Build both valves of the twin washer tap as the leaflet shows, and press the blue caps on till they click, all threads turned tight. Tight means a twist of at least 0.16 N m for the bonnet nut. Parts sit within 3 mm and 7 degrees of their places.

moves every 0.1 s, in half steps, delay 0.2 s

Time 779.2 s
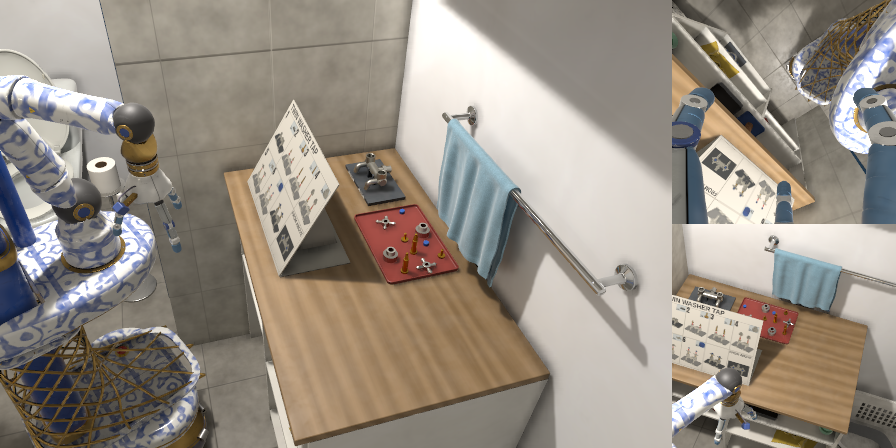C541 R412704474500600500434500575142t500418647i571541647m429541647e334642494

hold
R500498500t500506500i495497500m505497500
R500496500t500512500i490494500m510494500
Rt500511500i490494500m510494500
Rt500509499i491495499m509495499
Rt500506500i491495500m509495500
Rt500505500i490495500m510495500
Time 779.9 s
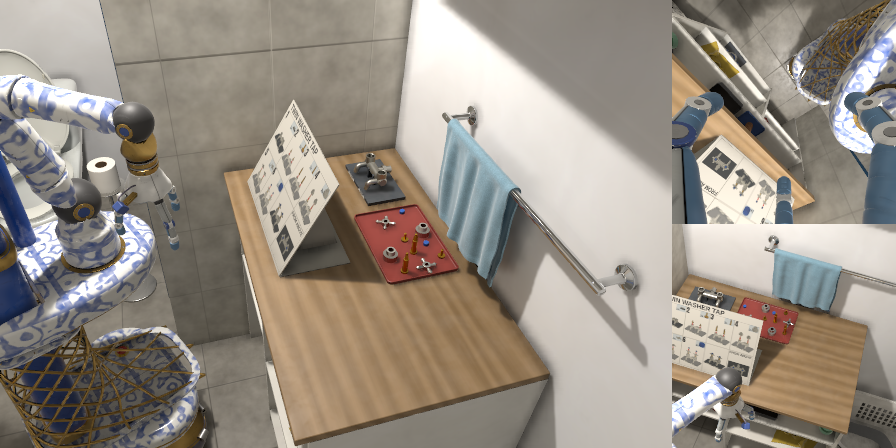C541 R412703474500600500434500575126t500429647i562536647m438536647e334642494

Rt500506500i490494500m510494500
Rt500507500i490494500m510494500
R500492500t500508500i490494500m510494500e500494500
R500482500t500508500i490494500m510494500e500482500
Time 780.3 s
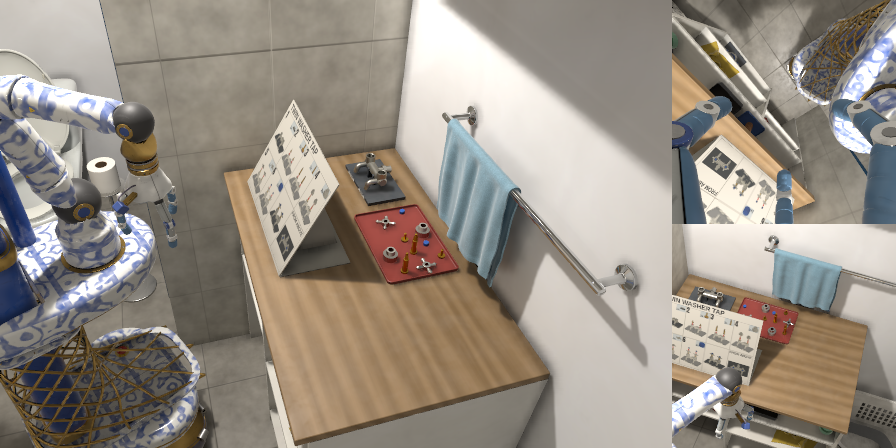C541 R412703474500600500434500575105t500436647i551530647m449530647e334642494

R500470500t500508500i490494500m510494500e500468500
R500458500t500508500i490494500m510494500e500460500
R500448500t500509500i489494500m511494500e500458500
R500446500t500510500i489494500m511494500e500458500
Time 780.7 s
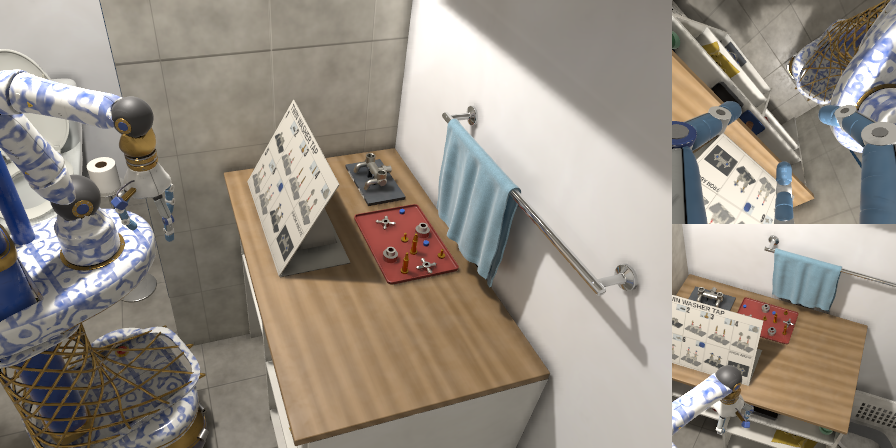C541 R412699474500600500434500575081t500446647i539523647m461523647e334638494

R500454500t500512500i489494500m511494500e500458500
R500460500t500512500i489494500m511494500e502458500
R500460500t500512500i489494500m511494500e502458500
R500460500t500513500i495497500m505497500e500458500
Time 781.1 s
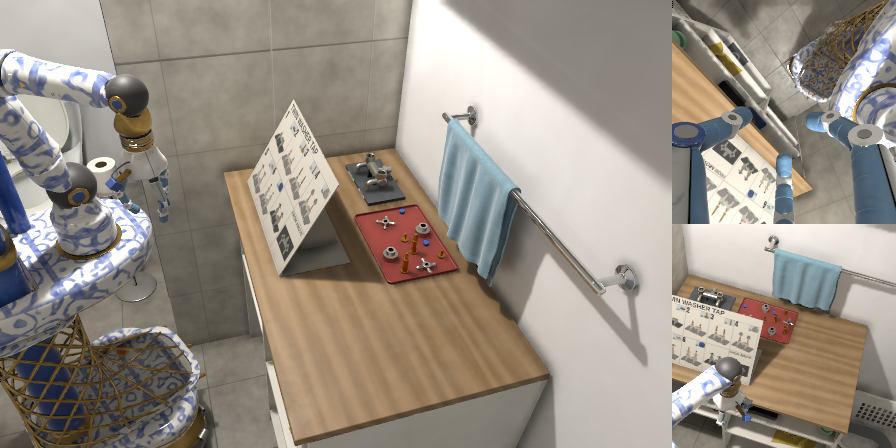C541 R412688474500600500434500575054t500458647i527516647m473516647e334629494

R500458500t500513500i496497500m504497500e500458500
R500458500t500512500e500458500
R500458500t500504498i491495497m509495497e500458500
R500458500t500510495i483490491m517490491e500458500
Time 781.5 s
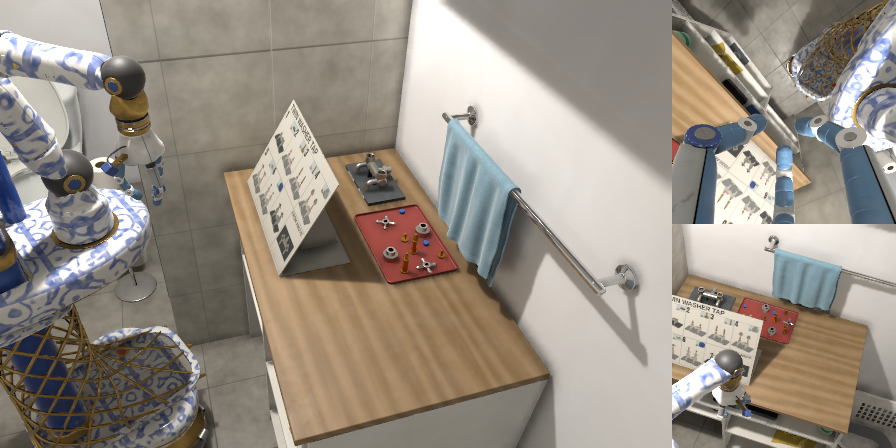C541 R412680474500600500434500575030t500473647i518511647m482511647e334620494

R500460500t500502500i500501500m500501500e500458500
R500458500i505503502m494503502e500458500
R500460500e500458500
R502466500e500458500
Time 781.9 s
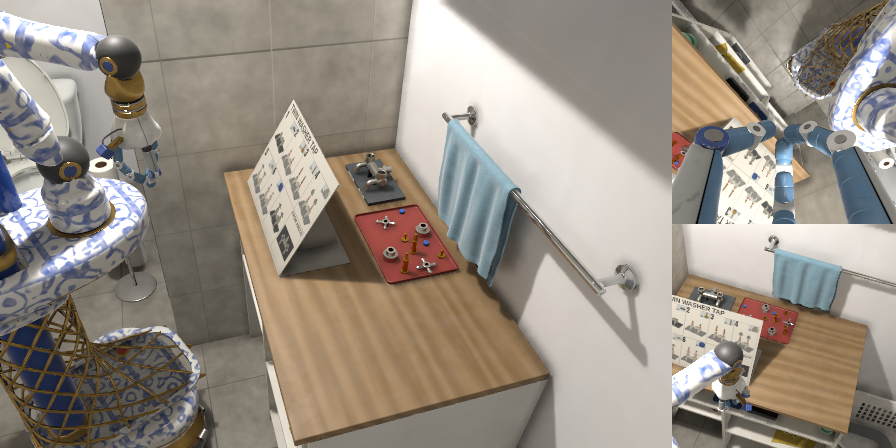C541 R412671474500600500434500575006t500483644i507504642m493504642e334611494

R502478500i502501501e500464500
R500490500
hold
hold
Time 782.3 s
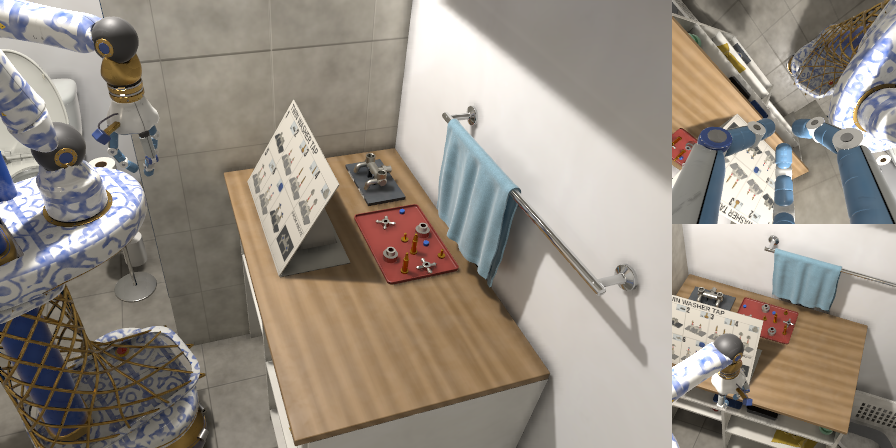C541 R412664474500600500434500575021t500481647i515509646m484509646e334602494

hold
hold
B502499497
B509495488
B518489475
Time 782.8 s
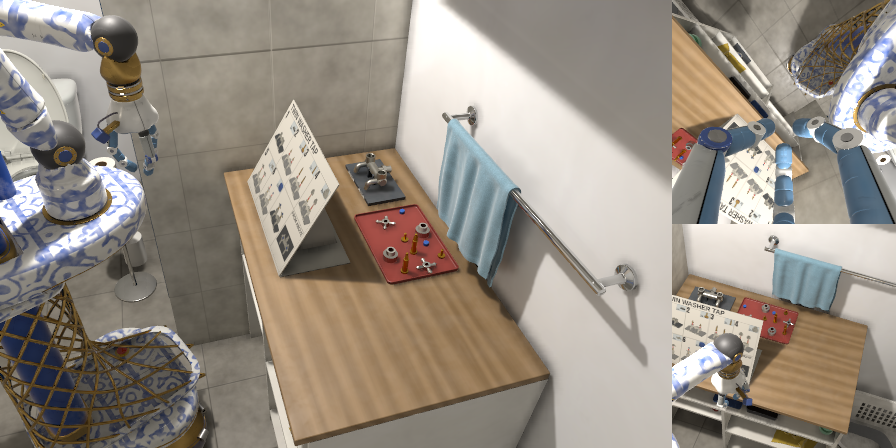C541 R412663474500600500434500575022t500481647i516509647m483509646e334602494

B527484462
B534479452
B540475443
B543473438
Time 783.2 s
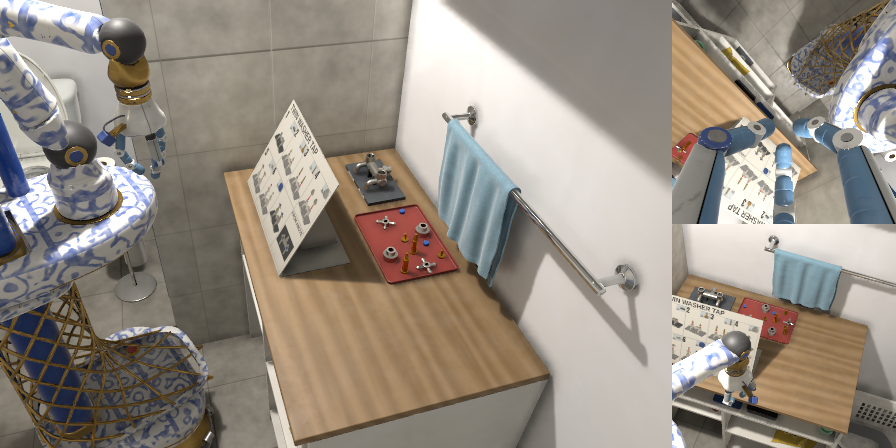C541 R418663471500600500440500580022t500481647i516509647m483509646e341602496

B545472436
B544473438
B541475442
B536478449
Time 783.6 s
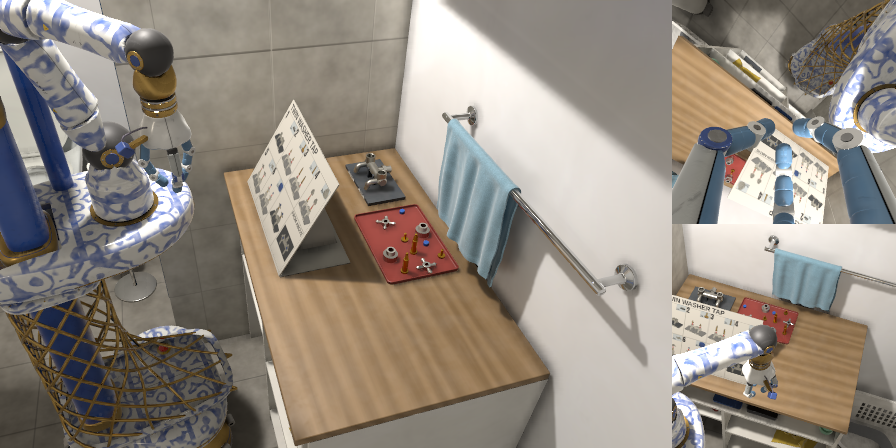C541 R432663460500600500455500589022t500481647i516509647m483509646e361602498

B529482459
B520488472
B511494485
hold
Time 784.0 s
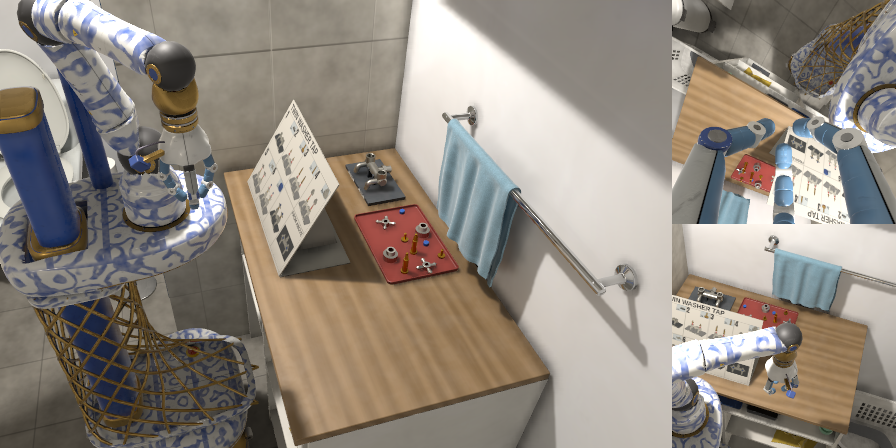C541 R441663450500600500468500595022t500481647i516509647m483509646e377602498

hold
hold
hold
R510504514500504500500t500497500i503502500m497502500
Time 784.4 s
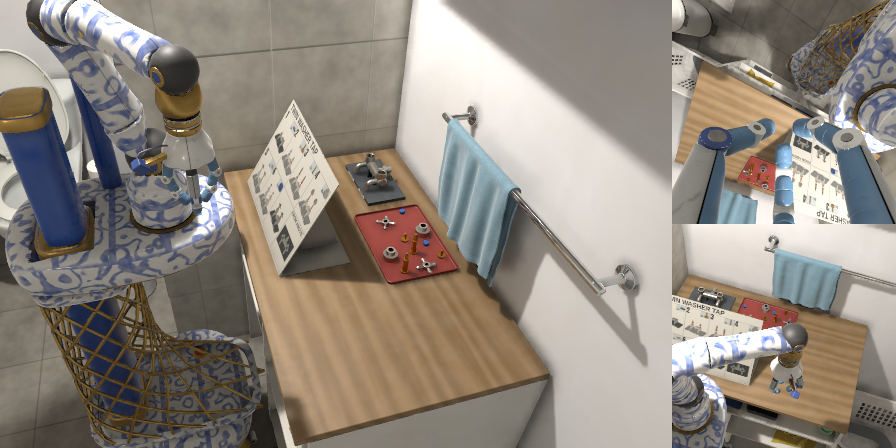C541 R443663447500600500471500596022t500481647i516509647m483509646e380602498

R520508532500510500500t500491500i508504500m492505500
R531512549500516500500t500486500i513507500m488507500
R539514561502520499500t500486500i513507500m488507500
R549518575502522499500
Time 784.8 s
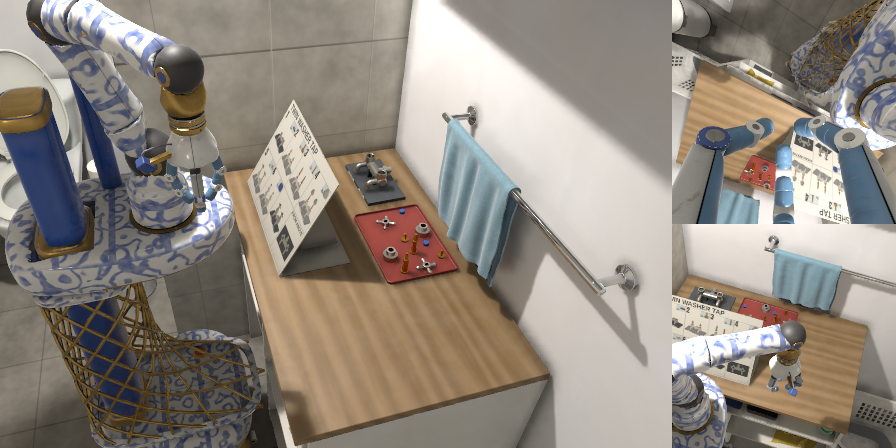C541 R445664451500600500475500597028t500478647i518511647m481511646e380602498

R555520588501524498500
R559522593501524498500
R559522593502522499500
R561522594502522499500
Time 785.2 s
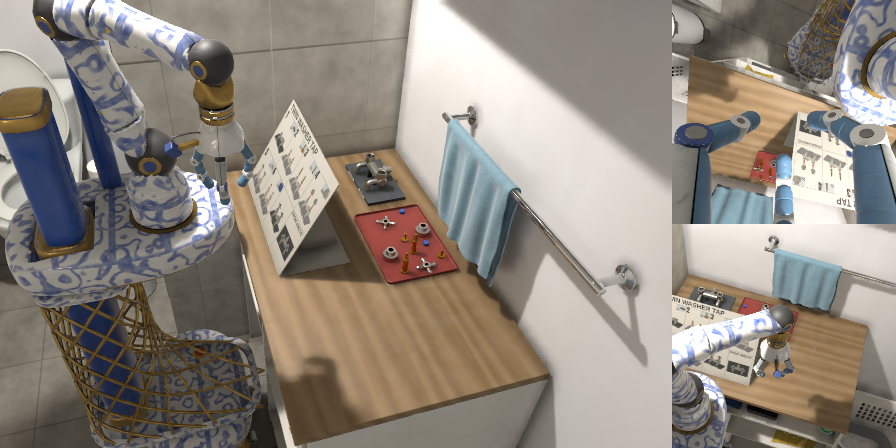C541 R455668466501600500491500600055t500464647i531517647m470517646e382601501

R561522594503524497500
R560524595503524497500
R561524594501522498500
R561522594501522498500
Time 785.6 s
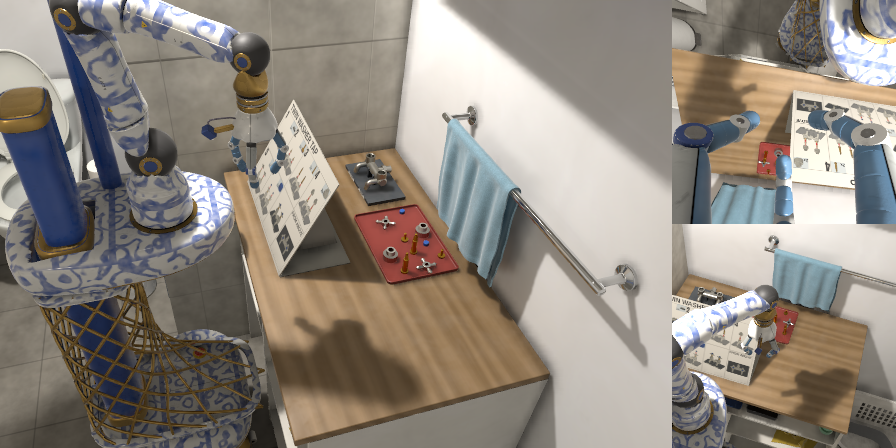C541 R468673486501600500508500600056t500464647i531518647m469518646e390599503

R561522594503522497500
R561522594503522497500
R561522594502524499500
R561522594502524499500
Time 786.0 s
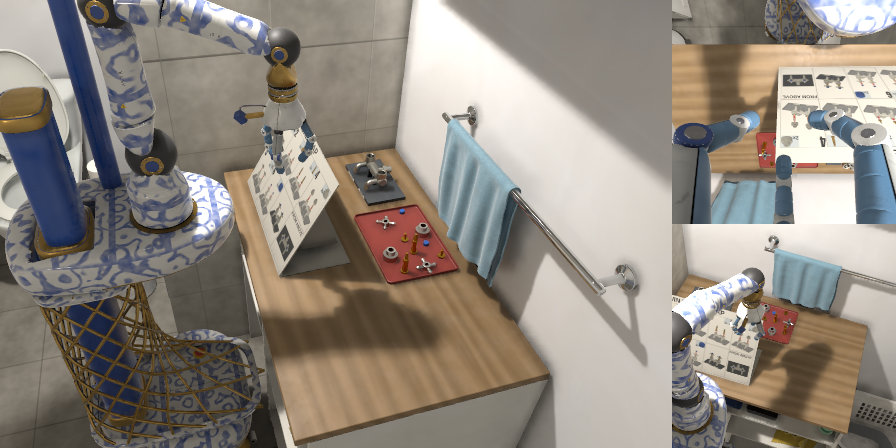C541 R481678506501600500525500597056t500464647i531518647m469518646e402597507

R561522594503522497500
R561522594503522497500
R561524594503522497500
R561524594501522498500
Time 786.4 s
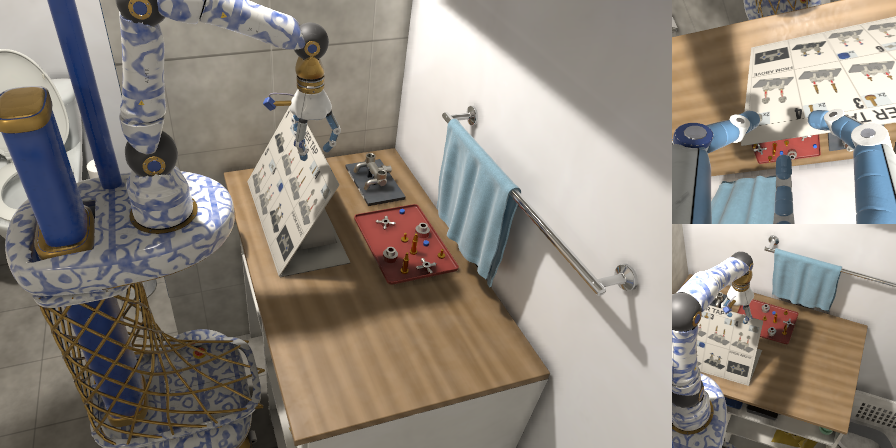C541 R494683526501600500541500591056t500464647i531518647m469518646e417598513

R561522594501522498500
R561522594503524497500
R561524594503524497500
R561524594501522498500
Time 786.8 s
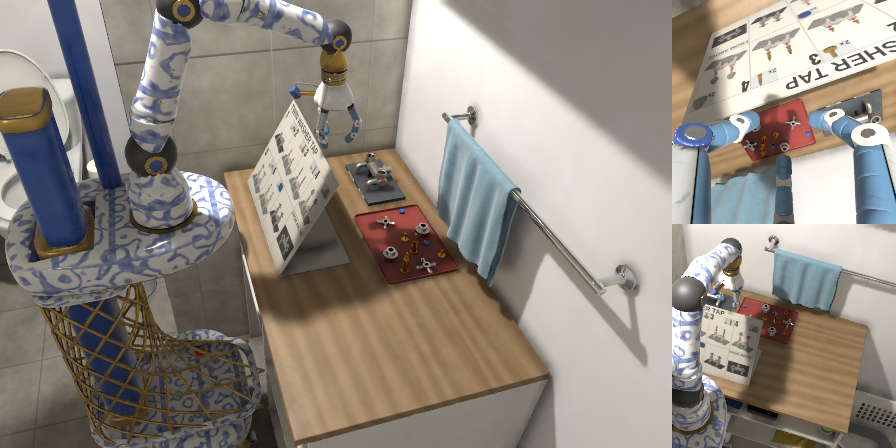C541 R507688546502600500556499583056t500464647i531518647m469518646e433603523

R561524594501522496500
R561524594503522495500
R561522594503522497500
R561522594501522498500
